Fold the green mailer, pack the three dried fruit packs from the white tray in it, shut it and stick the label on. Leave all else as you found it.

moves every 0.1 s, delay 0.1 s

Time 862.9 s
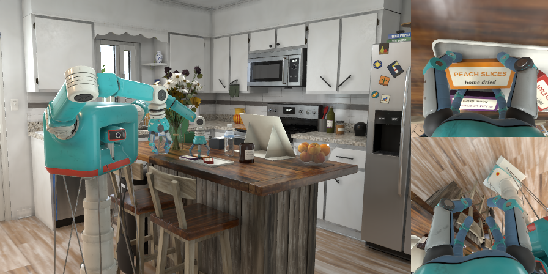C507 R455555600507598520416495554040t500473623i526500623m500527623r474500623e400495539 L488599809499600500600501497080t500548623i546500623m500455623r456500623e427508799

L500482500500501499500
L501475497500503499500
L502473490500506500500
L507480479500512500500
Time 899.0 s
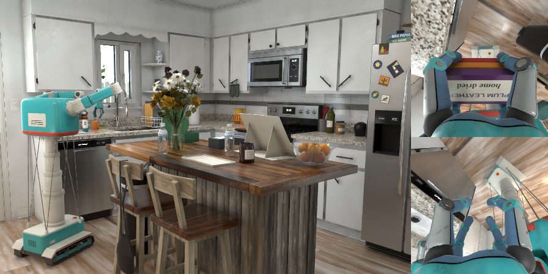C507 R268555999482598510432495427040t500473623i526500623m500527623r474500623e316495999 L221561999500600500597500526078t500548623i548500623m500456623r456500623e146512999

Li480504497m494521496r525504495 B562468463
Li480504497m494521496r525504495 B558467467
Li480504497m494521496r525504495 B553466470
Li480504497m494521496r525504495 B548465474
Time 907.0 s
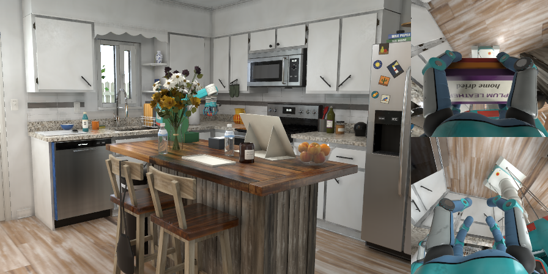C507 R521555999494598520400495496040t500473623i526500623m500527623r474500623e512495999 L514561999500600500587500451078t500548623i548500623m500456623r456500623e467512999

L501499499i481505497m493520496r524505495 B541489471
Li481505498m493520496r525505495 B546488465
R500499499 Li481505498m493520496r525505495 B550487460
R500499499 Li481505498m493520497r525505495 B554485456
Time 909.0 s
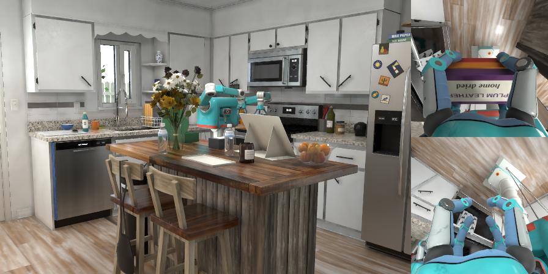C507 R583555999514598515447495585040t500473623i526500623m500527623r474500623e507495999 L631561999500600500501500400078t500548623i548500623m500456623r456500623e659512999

Li481505498m493519497r525505495 B539456472
Li481505498m493519497r524505495 B534455478
Li481505498m493519497r524505495 B528453485
Li481505498m493519497r525505495 B522452492
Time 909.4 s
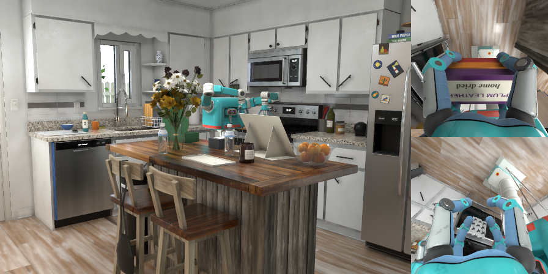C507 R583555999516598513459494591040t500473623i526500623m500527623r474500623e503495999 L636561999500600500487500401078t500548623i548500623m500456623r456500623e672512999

Li481505498m493519497r525505495 B517451499
Li481505498m493519497r525505495 B511450506
R499498502 Li481505498m493519497r524505495 B506449513
R499498502 Li481505498m493519497r524505495
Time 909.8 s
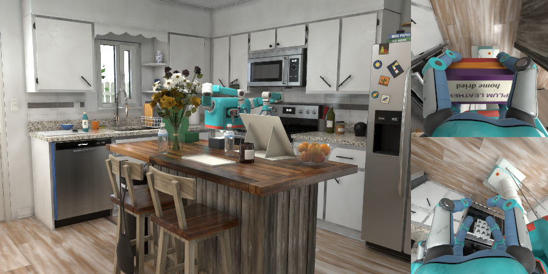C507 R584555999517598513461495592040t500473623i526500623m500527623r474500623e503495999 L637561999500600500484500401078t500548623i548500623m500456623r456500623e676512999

Li481505498m493519497r524505495
Li481505498m493519497r524505495
Li481505498m493519497r525505495
Li481505498m493519497r525505495
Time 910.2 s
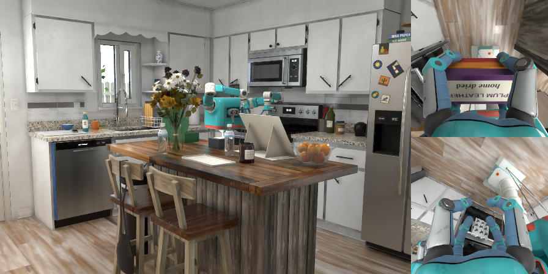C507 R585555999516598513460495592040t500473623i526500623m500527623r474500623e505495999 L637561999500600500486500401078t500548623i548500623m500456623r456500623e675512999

Li481505498m493519497r524505495
Li481505498m493519497r524505495
Li481505498m493519497r524505495
L498498501i481505498m493519497r525505495
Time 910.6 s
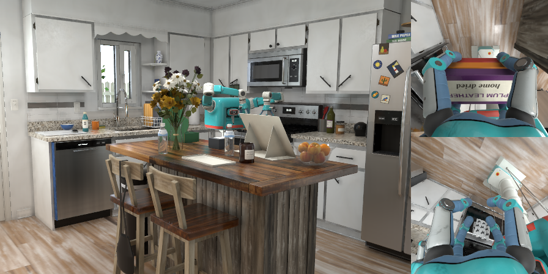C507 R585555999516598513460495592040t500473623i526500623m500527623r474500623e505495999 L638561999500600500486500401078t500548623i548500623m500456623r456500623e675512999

Li481505498m493519497r525505495
Li481505498m493519497r524505495 B501500497
Li481505498m493519497r524505495 B502500493
Li481505498m493519497r524505495 B504500487
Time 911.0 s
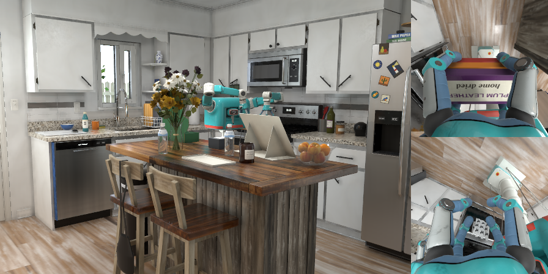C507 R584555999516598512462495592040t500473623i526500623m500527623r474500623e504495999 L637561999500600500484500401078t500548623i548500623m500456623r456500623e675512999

Li481505498m493519497r525505495 B506500481
Li481505498m493519497r525505495 B508499476
L499498500i481505498m493519497r525505495 B509498469
Li481505498m493519497r524505495 B509497464
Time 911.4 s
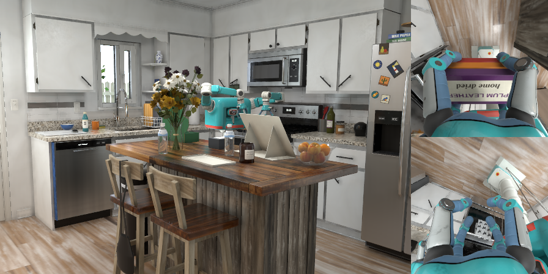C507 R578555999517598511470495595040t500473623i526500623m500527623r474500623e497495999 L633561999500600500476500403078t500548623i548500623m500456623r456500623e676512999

R499499500 Li481505498m493519497r524505495 B510495458
Li481505498m493519497r524505495 B512494453
R499499500 Li481506498m493519497r525505495 B514492450
Li481506498m493519497r525505495 B515490447
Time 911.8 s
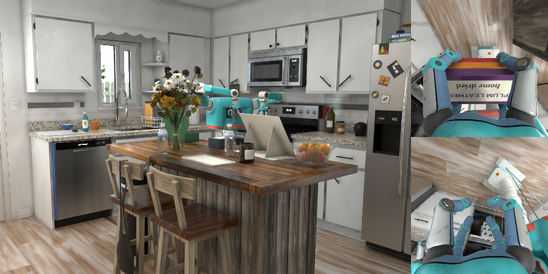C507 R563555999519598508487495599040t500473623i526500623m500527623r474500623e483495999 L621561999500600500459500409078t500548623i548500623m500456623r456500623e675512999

R499499500 L499498500i481506498m493519497r524505495 B515488445
Li481506498m493519497r524505495 B517485447
Li481506498m493519497r525505495 B519483447
Li481506498m493519497r525505495 B520481445
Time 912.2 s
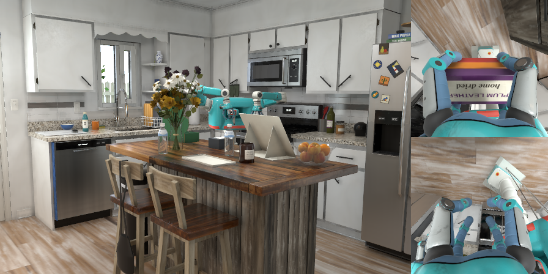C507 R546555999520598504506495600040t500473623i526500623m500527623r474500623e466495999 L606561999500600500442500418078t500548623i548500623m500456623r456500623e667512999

Li481506498m493519497r524505495 B522478441
Li481506498m493519497r524505495 B523476440
R499499500 L499499500i481506498m493519497r524505495 B523474438
Li481506498m493519497r525505495 B522471438
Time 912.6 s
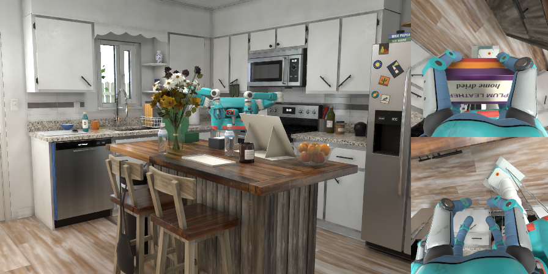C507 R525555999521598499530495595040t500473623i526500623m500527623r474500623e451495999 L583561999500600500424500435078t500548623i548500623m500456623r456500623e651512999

Li481506498m493519497r525506495 B522469438
Li481506498m493519497r524506495 B522466440
Li481506498m493519497r524506495 B522464440
Li481506498m493519497r525506495 B521461442
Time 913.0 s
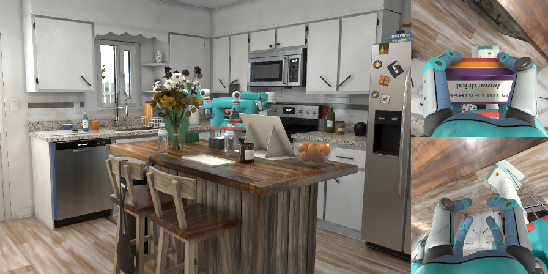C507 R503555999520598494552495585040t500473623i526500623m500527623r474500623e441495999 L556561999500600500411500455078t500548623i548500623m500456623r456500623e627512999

Li481506498m493519497r525506495 B520459444
R500499501 L500498501i481506498m493519497r524506495 B519456448
Li481506498m493519497r524506495 B518454451
Li481506498m493519497r524506495 B516451454
